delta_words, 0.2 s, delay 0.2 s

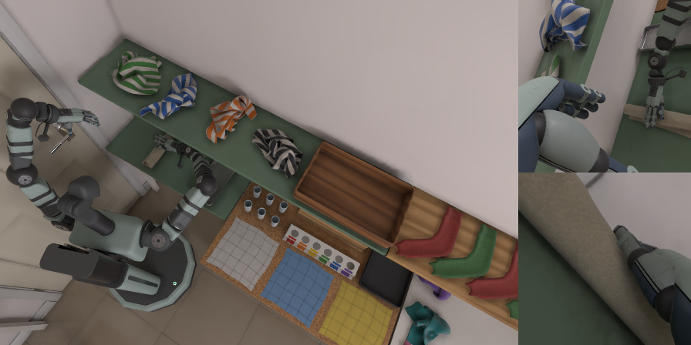R -418 1436 797, -44 86 25, -75 -51 42, 25, tips 47 88 61, 22 121 81, 3 129 85, -15 120 84. L -599 969 616, -4 100 7, -87 0 -50, 81, tips 13 10 103, 18 -89 104, 3 -90 105, -11 -90 102. Base. Camera 1431, 5 91 42, 100 -6 0

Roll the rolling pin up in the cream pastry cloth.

R left 19 down 1 away 11 tipaway 0 open 2t500498504i500500500m500499501r500502497 L away 1 tipaway 0 B500500500
